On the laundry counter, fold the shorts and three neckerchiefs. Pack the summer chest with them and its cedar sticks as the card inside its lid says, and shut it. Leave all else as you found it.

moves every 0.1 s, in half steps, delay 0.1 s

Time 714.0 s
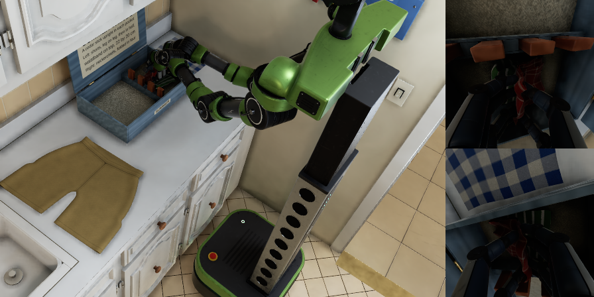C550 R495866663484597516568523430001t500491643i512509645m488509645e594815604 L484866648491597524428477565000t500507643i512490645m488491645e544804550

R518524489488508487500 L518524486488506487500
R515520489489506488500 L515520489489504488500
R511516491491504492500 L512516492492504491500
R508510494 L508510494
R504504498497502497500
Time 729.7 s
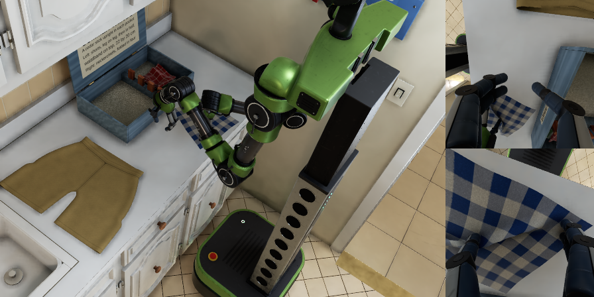C550 R547881594500600499479499402126t500425646i512574647m488574646e629831580 L499846561502600499414502551040t500529646i512472647m488472647e568831501

R514504515
R517504517500504500500t500501500
R517504520500504500500
R518504521
R518504521499504502500
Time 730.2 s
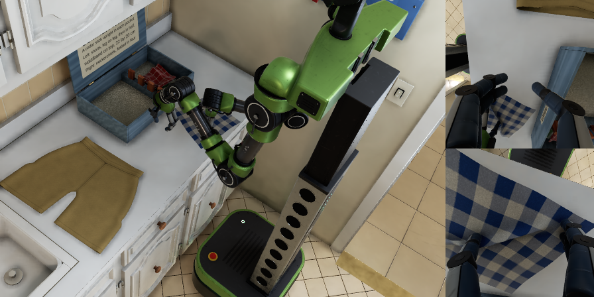C550 R549881597500600499477499403126t500426646i512574647m488574646e631832580 L499846561502600499414502551040t500529646i512472647m488472647e568831501

R520504520
R518504519500504500500
R517504517500504500500
R514504515t500499500
R512504511
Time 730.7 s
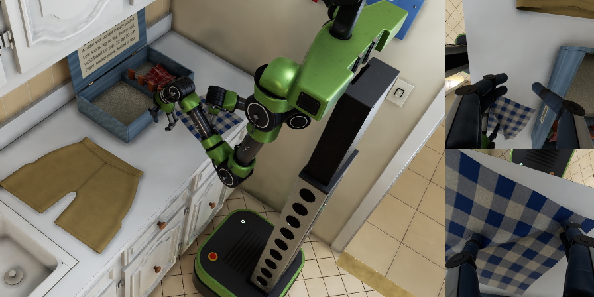C550 R552881602500600500475499403126t500426646i512574647m488574646e634832581 L499846561502600499414502551040t500529646i512472647m488472647e568831501

hold
hold
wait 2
Rt500501500
R503504503498504499500
R507504504
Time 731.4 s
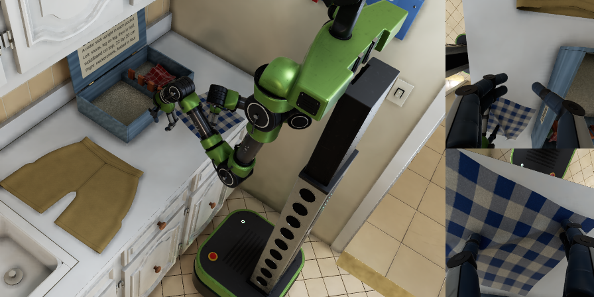C550 R553881603500600499474499403126t500425645i512574646m488574646e635832581 L499846561502600499414502551040t500529646i512472647m488472647e568831501

R509502505500506500500
R510504506500508500500
R510504506500508500500
R510504506497508500500
R510504506497508500500
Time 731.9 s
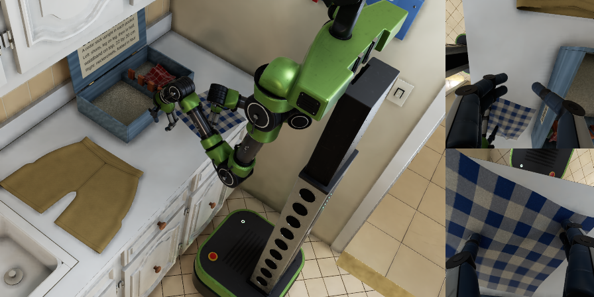C550 R555881604500600499469499405126t500425645i512574646m488574646e635832581 L499846561502600499414502551040t500529646i512472647m488472647e568831501

R509504505500508500500
R509504505500506500500
hold
hold
hold
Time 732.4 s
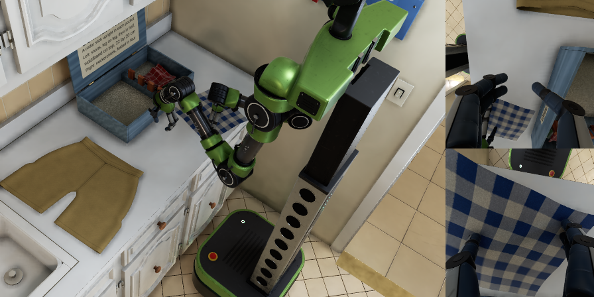C550 R556881605500600499466499406126t500425645i512574646m488574646e636832581 L499846561502600499414502551040t500529646i512472647m488472647e568831501

hold
R503500500 L503496500
R503488500e500484500 L503486500e500484500
R503470500e500466500 L502468501e500466500
R501452498e500452500 L500452500e499452502
R501440498500502500500e497448500 L501440498e496448505
R501442498e497448500 L503442497e497448503
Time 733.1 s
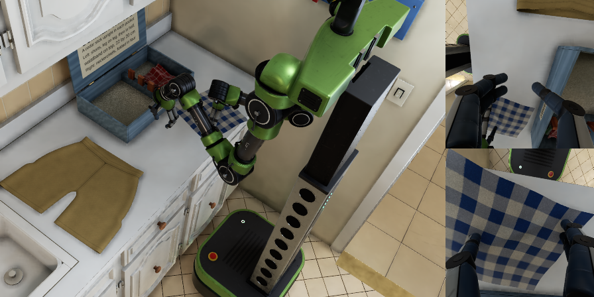C550 R556875605500600499466499406126t500425645i512574647m488574646e636825581 L499840561502600499414502551040t500529646i512472647m488472647e568824501

R500446500e499448502 L501446498e499448502
R500450500e500448500 L501450498e500448500
R502450501e500448500 L501450498e500448500
R503450500e500448500 L503450500e500448500
R501456498e503448500 L503456500e501448498
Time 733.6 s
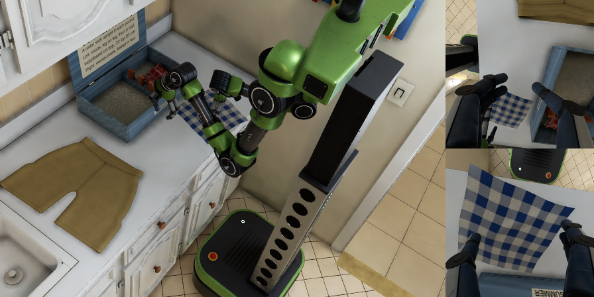C550 R556862605500600499465499406126t500425645i512574647m488574646e636814581 L499828561502600499414502551040t500529646i512472647m488472647e567813501

R501468498e503454500 L503468500e504454495
hold
L501496498
hold
hold
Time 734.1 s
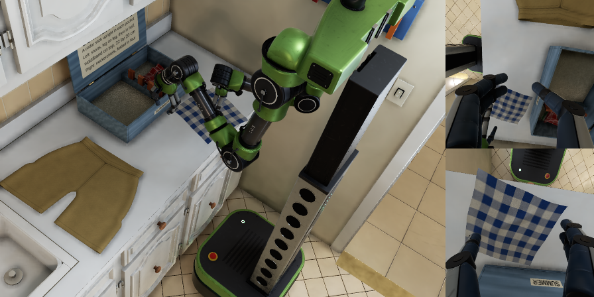C550 R556857605500600499465499406126t500425645i512574647m488574646e636808581 L499822561502600499414502551040t500529646i512472647m488472647e568807501

hold
hold
R506500508500492500500t500502501i500499501m500498501 L509510508
R511502521500484500500t500505502i500496502m500495502 L520522520500504500500
R519504536500474500500t500505500i500495500m500495500 L532540533500508500500
R524506545500466500500t500508499i500492499m500492499 L543552545500512500500
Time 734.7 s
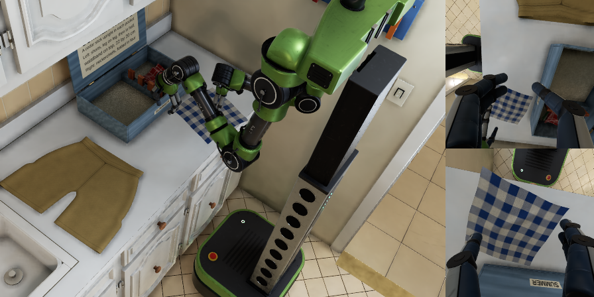C550 R558857608500600499473499404124t500429647i512571648m488570648e638808581 L501825564502600499415502552040t500529646i512472647m488472647e569808500

R526506549500462500500t500509499i500491499m500490499 L549558551500512500500
R526508549498460499500t500510499i500490499m500490499 L550562552500512500500
R523510547501460498500t500510500i500489500m500490500 L549562551500512500500
R521514545501458498500t500503500i500498500m500498500 L549562551501512498500
R520514541500458500500t500502500i500498500m500497500 L547562552503512500500
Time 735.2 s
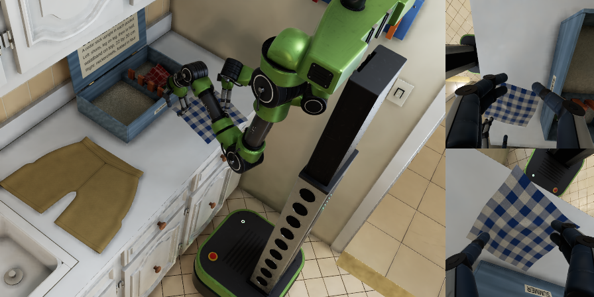C550 R563859619502600498503498400097t500442646i512557647m488557647e645808580 L512839576502600498420503560040t500529646i512472647m488472647e572808499

R520516538500460500500t500508500i500492500m500491500 L549562553502512501500
R518516537500460500500t500511500i500489500m500488500 L552562556502512501500
R515516534501460498500t500511500i500489500m500488500 L555560559500512500500
R515516532501460498500t500511500i500489500m500488500 L555558562501512498500
R515518532501460498500t500511500i500489500m500488500 L555558562501512498500
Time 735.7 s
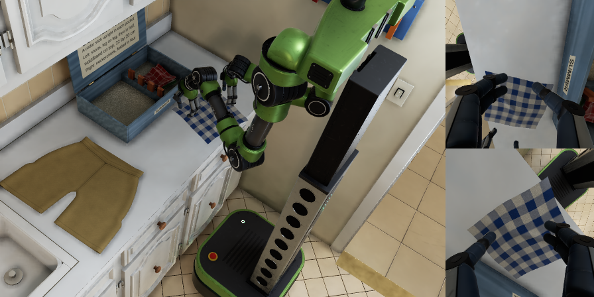C550 R566862627504600499533497406073t500454646i512546647m488544647e649808578 L523852588502600498426503567040t500529646i512472647m488472647e573808501

R513522530500460500500t500512500i500488500m500489500 L552560556503512500500
R513524527500460500500t500512500i500488500 L546564548502510501500
R510530519501460498500t500507500i500489500m500495500 L533572535500508500500
R507536514501464498500t500506500i500495500m500495500 L520576523501506498500
R505544507501476498500i500496500m500495500 L509570511501504498500
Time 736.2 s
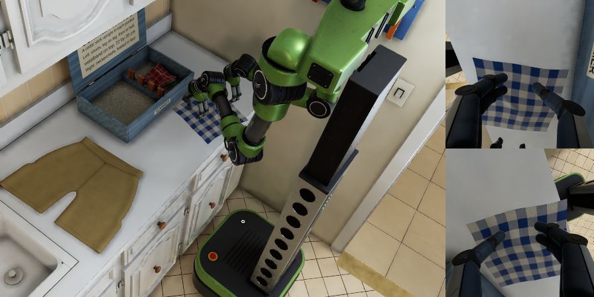C550 R568868633505600500560497420046t500468646i512530647m488533647e651808576 L531866598502600497431503572040t500529646i512472647m488472647e572807506

R503546503500488500500m500499500 L505558504
R501534498t500505499i500495499m500497500 L504536501
Rt500501500i500499500
R501506498
Ri500501500
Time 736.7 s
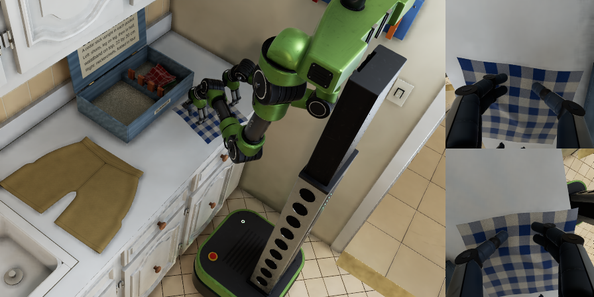C550 R569874633506600500564496423039t500471646i512527647m488528647e651808576 L532874599502600498432503573040t500529646i512472647m488472647e572807507

Rt500499500
L498502499
R500506500 L498506499
R500512500 L500512497
R500522500 L501520498
R500526500 L503526497
R502526501 L501526498
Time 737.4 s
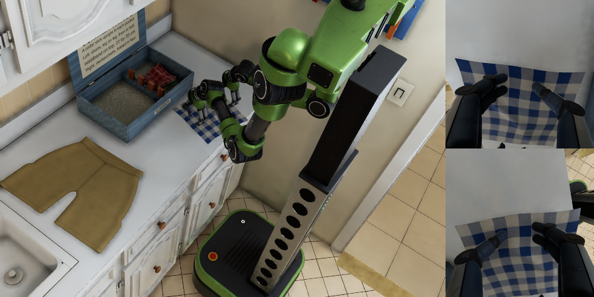C550 R569876633506600500564496423040t500471646i512528647m488528647e650808576 L532876599502600498432503573040t500529646i512472647m488472647e572807507

R502520501 L500522497
R501514498
hold
hold
hold
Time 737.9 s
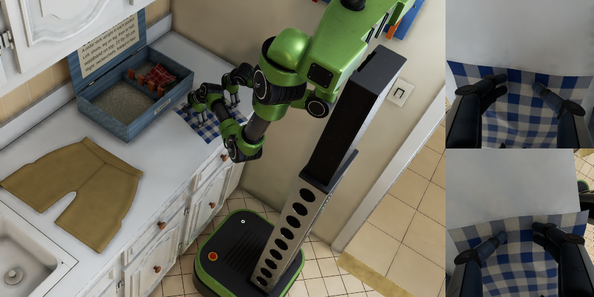C550 R569880633506600500564497423040t500471646i512528647m488528647e650808576 L532879599502600498432503573040t500529646i512472647m488472647e572807508

L501502498
R500502500 L501504498
R500504500 L501508498
R500506500 L501510498
R501506498t500501500 L501510498t500499500i500502500m500501500
R501506498t500504499i500497499m500497499 L501512498t500496499i500504499m500504499
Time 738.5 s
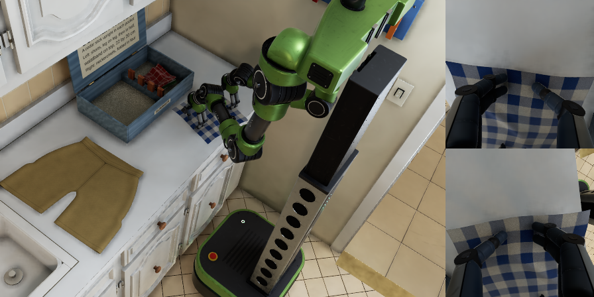C550 R569880633505600500564497423039t500471646i512528647m488528647e650808576 L532880599502600498431503573039t500528645i512472647m488472647e572807508

R501508498t500507498i500495499m500494499 Lt500493498i500507498m500506498
Rt500508498i500494499m500494499 L503510497t500492498i500507498m500506498
Rt500505499i500497500m500497500
Rt500505499i500496499m500497499 Lt500495500i500504500m500503500
Rt500505499i500496499m500496499 Lm500503500
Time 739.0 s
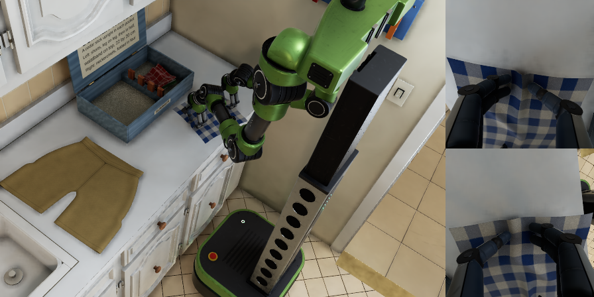C550 R568881633505600500564497423027t500478644i512522646m488523646e650808576 L532881599502600499432502573025t500521643i512479645m488479645e572807508

L503508497t500497500i500503500m500503500
R503504500t500502500i500498500 Lt500499500i500501500
Rt500500501i500500501m500499501 Lt500500501m500500501
R501504498t500498501m500500501 Lt500501501i500499501
R501506498t500498502i500501501 L501510496t500502501m500498501
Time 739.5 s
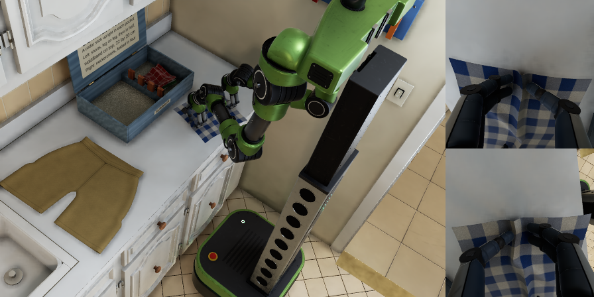C550 R569881633505600500564497423021t500482643i512520646m488520645e650808576 L532881599502600499431502573021t500519644i512481645m488481645e572807508

Lt500502501m500499501
Rt500497502m500501501
Rt500497501 L501510496m500498501
R501506498 Li500498501
Ri500501501m500502501 Lt500503502m500498501
Rt500501500i500499500m500499500 Lt500500501i500500501m500501500
Rt500504499i500496499m500497499 Lt500497500i500503500m500503500
Rt500505499i500495498m500496499 L502510494t500495499i500504499m500505499
Li500504499
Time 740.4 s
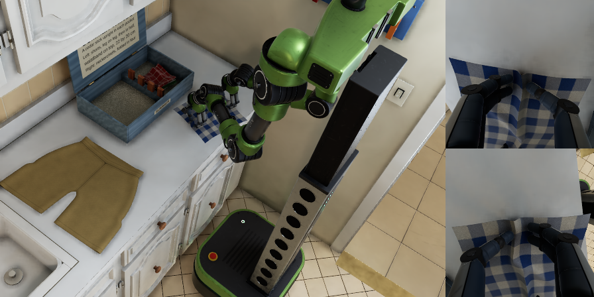C550 R569881633505600500564497423018t500483644i512519646m488519645e650808576 L532881599502600499432502573019t500519644i512482646m488483646e572807508

Rm500497500 L502508494t500495499i500504499m500504499
Rt500502500i500498500m500497500
Rt500502500 L503508497m500502500
Rt500502500i500498500m500497500 Lt500498500i500502500m500502500
Rt500502500i500498500 L503510497t500498500m500502500
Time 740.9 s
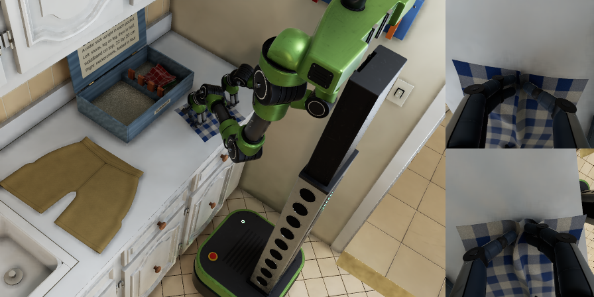C550 R569881633505600500564497423011t500487643i512515645m488516645e650808576 L532881599502600499432502573010t500513643i512486644m488487645e572807508

Rt500502500m500497500 Li500502500
R502506501t500502500i500498500m500497500 Lt500498500m500502500
Rt500502500m500497500 L501508496
Ri500498500 Li500501500
Rt500502500m500498500 L501510496t500498500i500501500m500501500
Ri500498500m500498500 Li500502500m500501500
Rm500498500
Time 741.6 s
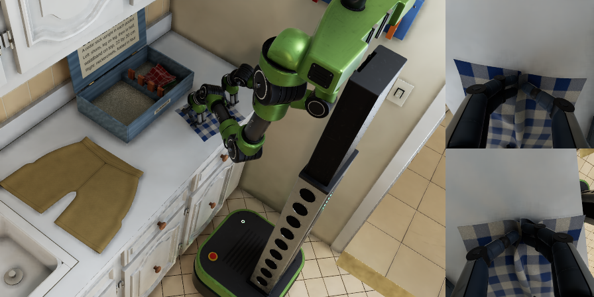C550 R569881633505600500564496423003t500491643i512511645m488512644e650808576 L532881599502600499432502573004t500511643i512489644m488490644e572807508

Rt500501500i500498500m500498500 Lm500501500
hold
Rt500502500m500498500 Lm500501500
R500506500 Lt500499500
Ri500498500
R501506498m500498500
hold
Rt500502499m500497500
Ri500498499
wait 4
L501508496
R500504500
R500502500 L501504496
R500498500 L501500496
R500490500502500501500 L501492496500500500500t500498500
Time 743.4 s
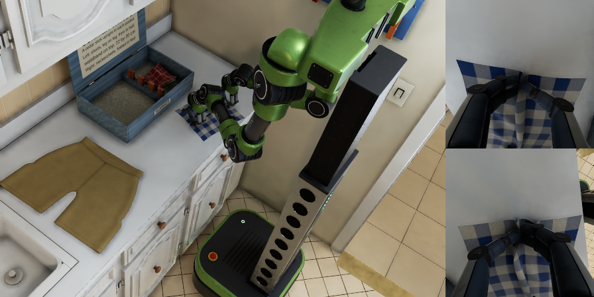C550 R569881633505600500564496423001t500491643i512510645m488510645e650808576 L532881599502600498432502573003t500510643i512490644m488491644e572807508

R500478500503500503500t500502500 L501480498502500501500i500501500m500501500
R498466499505500504500 L500466500503500503500
R498456499506500505500t500502500i500498500 L500456500503500505500i500501500m500501500
R496452499506500505500m500498500 L499450502503500505500t500499500i500502500m500501500
R493450502506500505500 L496450502503500505500
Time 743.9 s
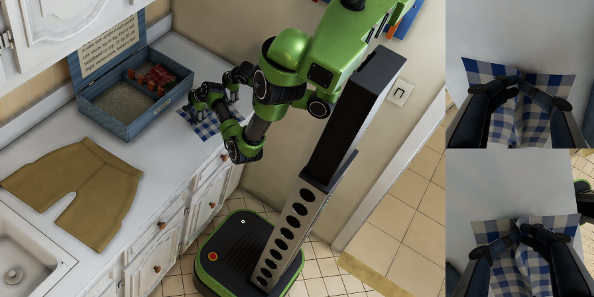C550 R568874634503600503564500423000t500493643i512509645m488509645e652808575 L532874599500600500432500573000t500509643i512491644m488492644e573807505

R492452503505500504500t500502499i500497499m500497499 L495452503505500504500m500501500
R492452503505498504500t500503499 L493452502506500505500t500499500m500502500
R487452502506498505500 L490452499506498505500i500501500
R483452501506496505500 L486452498506494505500t500498500
R477452501506496505500 L483452495506494505500i500502500
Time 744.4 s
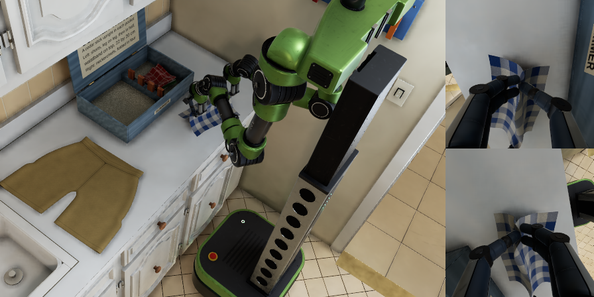C550 R566863634499600507565506424000t500493643i512509645m488509645e653808575 L530863600496600504431495572000t500508643i512492644m488493645e574807503

R472454502505496507500 L480456496505494504500m500502500
R469460502505498507500 L478462494503494505500t500498499i500502500
R467468501505498507500 L477468493505494507500t500498499i500502500
R467474501506496505500 L475474492505492507500m500502499
R466480499503494505500 L475480489505492507500
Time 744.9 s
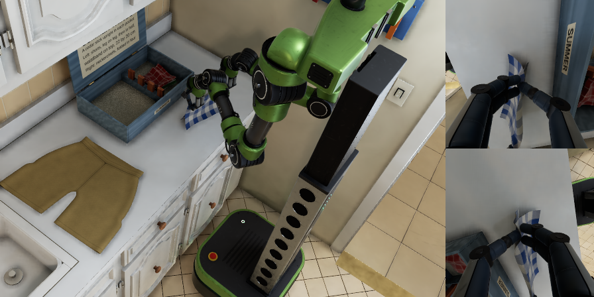C550 R559854635494599511566512426000t500493643i512509645m488509645e650808577 L525854599492599507428489569000t500507643i512493645m488494645e574808502

R463486497503494505500 L474484488505492504500t500497499m500503499
R459488496503494505500 L472488486505492504500
R456490493505494507500 L469490484503490505500
R454490492505492507500 L466492481505490507500
R451492489502492507500 L466494478505490507500i500502499
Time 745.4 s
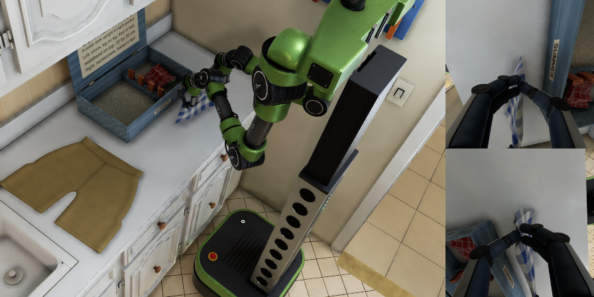C550 R550850635490599513569517430000t500493643i512509645m488509645e646808579 L519851596488599510424484563000t500507643i512493645m488494645e574808501

R451494489502492507500 L466496475503492505500
R455498490 L469498478503492505500
R464500492502496504500 L475498483
R478500494 L485500490503496503500
hold
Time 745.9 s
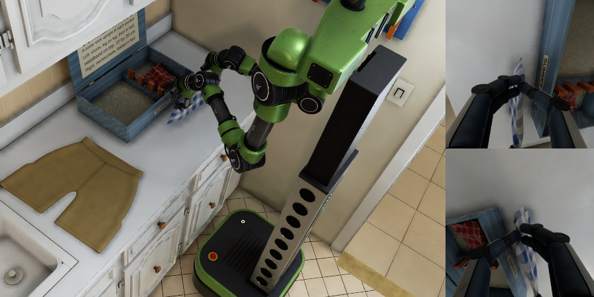C550 R540849633485598514571520433000t500493643i512509645m488509645e641808581 L512849592483598512421480558000t500507643i512494645m488494645e574808499

R500502497502500501500
hold
hold
hold
hold
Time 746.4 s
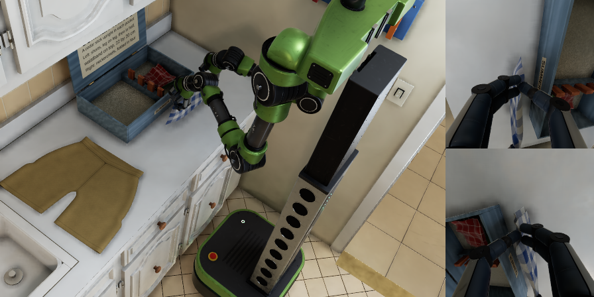C550 R540849632485598515571521433000t500493643i512509645m488509645e641808581 L511849591483598512421479558000t500507643i512494645m488494645e574808498

hold
hold
hold
R505506497 L507506495
R512512492 L512512492
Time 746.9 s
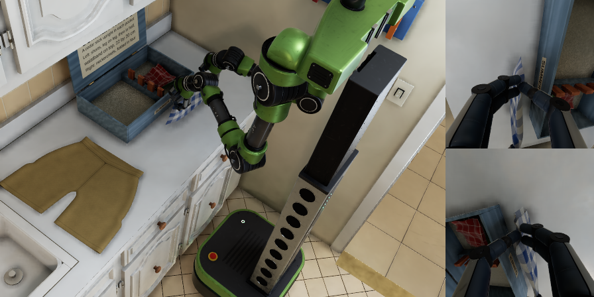C550 R540849632485598515571521433000t500493643i512509645m488509645e641808581 L511850591483598512421479558000t500507643i512494645m488494645e574808498

R519520487 L520520486
R524524481 L524524481
R527528478498500499500 L527528478498500499500
R530530478 L527530478
R530530478498500499500 L530532478497500497500
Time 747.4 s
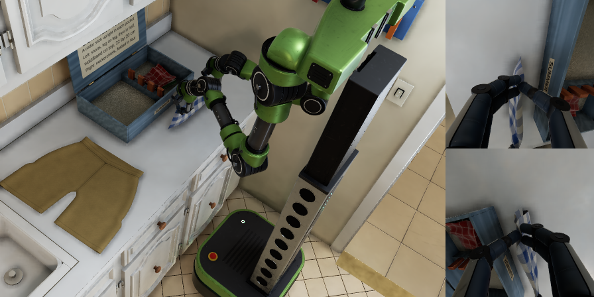C550 R544854629485598514571521433000t500493643i512509645m488509645e646808579 L516854588483598512421480558000t500507643i512494645m488494645e577808494

R530530478497500497500 L530530478497500497500
R530530478 L530530478498500496500
R528530480497500497500 L530530478
R528530480497500497500 L528530480498500496500
R528530480498500496500 L528530480
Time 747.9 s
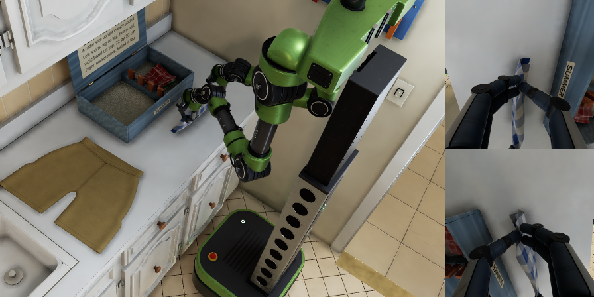C550 R550860625487598513572518433000t500493643i512509645m488509645e652808577 L522860584486598510420482558000t500507643i512494645m488494645e579808488

R527530478497500495500 L527530478495500496500
R527532478495500496500 L527530478497500495500
R528532480494500495500 L527532478495500493500
R527532481495500496500 L527532481495500493500
R527530481495500496500 L527532481
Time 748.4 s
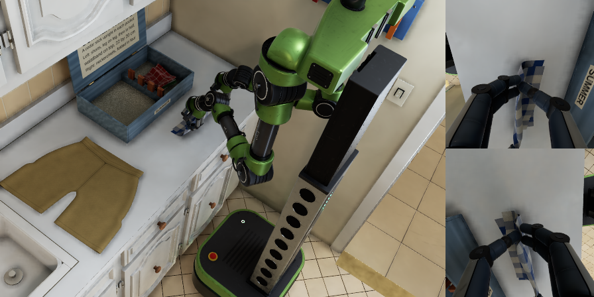C550 R556867620490599510572514432000t500493643i512509645m488509645e657807576 L528867579489599508420487558000t500507643i512494645m488494645e581808485

R526532480495500496500 L527532481497500495500
R526532480495500493500 L526532480495500493500
R526532480495500493500 L526532480495500493500
R527534481494500492500 L526534480495500493500
R526532483494500495500 L526534483495500493500
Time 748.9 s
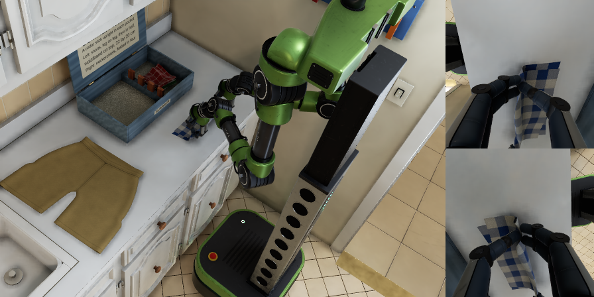C550 R562873616494600506573508432000t500493643i512509645m488509645e660807575 L534874575494600504419492559000t500507643i512494645m488494645e581808482

R522528484494500495500 L522528484495500493500
R516522488 L516522488
R509514492 L509514492
L505508497498500499500
hold
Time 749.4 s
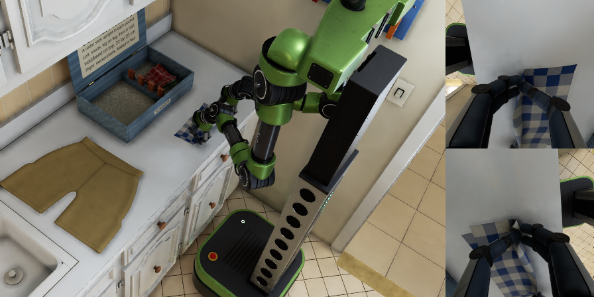C550 R566878613497600503573504432000t500493643i512509645m488509645e661806575 L537878572497600502419496559000t500507643i512494645m488494645e581808481

hold
hold
R505502497 L504502495
R509504492 L509504492
R511506491t500501500i500499500m500499500 L511504491t500499500i500499500m500501500
R509504492t500495501i500504501m500503501 L509506492t500505501i500495501m500495501
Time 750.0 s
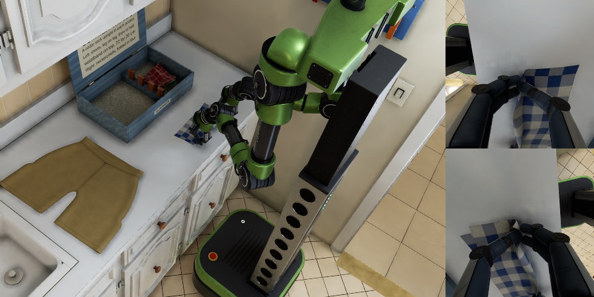C550 R567878613497600503573504432000t500493643i512509645m488509645e662806575 L538879572497600501419497559000t500507643i512494645m488494645e582808480

R509504492t500490502i500507501m500507501 L509504492t500510502i500490502m500490501
R511502494t500491502i500506501m500506501 L511504494t500508502i500493502m500492501
R512502492t500492501i500507501m500507501 L512502492t500508501i500492501m500492501
R515502489 L515502489
R518502486t500496500i500504500m500504500 L518500486t500504500i500496500m500496500
